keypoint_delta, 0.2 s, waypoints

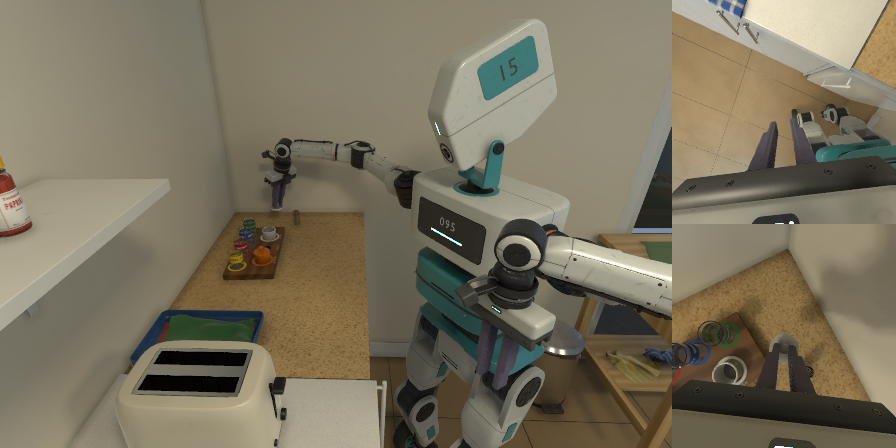R -262 621 1427, -22 96 18, 63 0 77, 16. L 257 532 461, 0 100 0, -49 0 87, 24. Base. Camera 729, -1 45 89, 100 3 0

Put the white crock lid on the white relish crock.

R496497470503500500493500494 L500500500 B500500500
